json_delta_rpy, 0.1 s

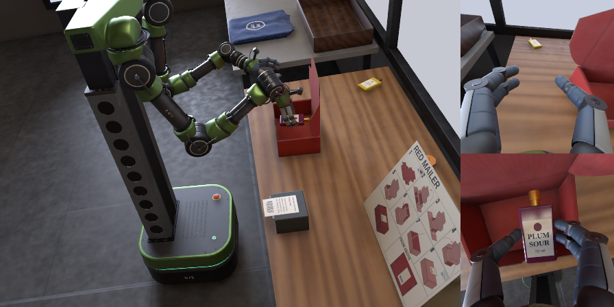R 575 -71 125, 31 -4 -95, -9 -100 1, 51, tips 0 -32 145, 12 35 147, -12 35 146. L 534 241 152, 94 0 -34, 0 -100 0, 58, tips 0 38 145, 12 -37 146, -12 -37 146. Base. Camera 518 -1466 1235, -11 74 -67, 99 2 -15

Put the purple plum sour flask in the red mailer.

{"right": {"position": {"x": 4.9, "y": 22.2, "z": 0.2}, "rotation": {"roll": 0.0, "pitch": 0.0, "yaw": 1.1}, "grip": 0.28}}
